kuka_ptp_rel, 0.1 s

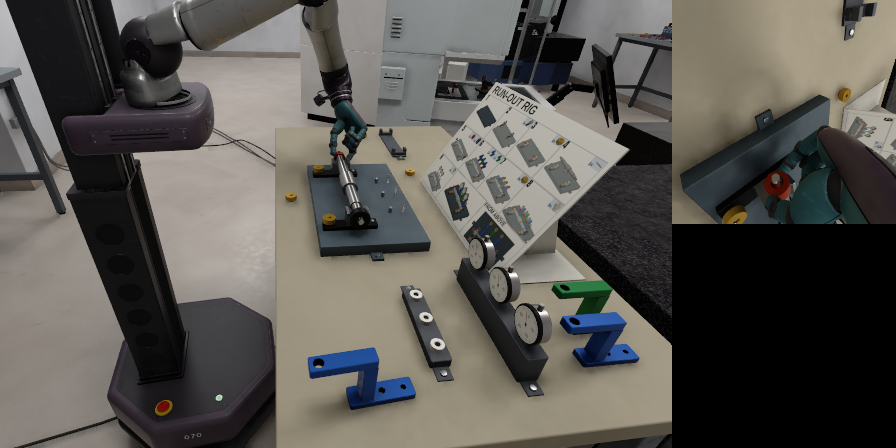R joints 19 67 54 100 91 -86 -129, 464 11 928, -46 -69 -56, 82 -7 -57, 12, tips 16 28 124, 16 66 125, 7 44 63, -10 42 57, -21 39 53. Torso joints 773. Base. Camera 232 -912 1331, 20 81 -55, 98 -22 4

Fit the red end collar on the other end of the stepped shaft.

GRIP(12.5)
SET_thumb({thumb_x -0.4, thumb_y -5.6, thumb_z 1.0})
SET_index({index_x -0.4, index_y 5.6, index_z 1.0})
SET_little({little_x -0.3, little_y 1.5, little_z -0.7})
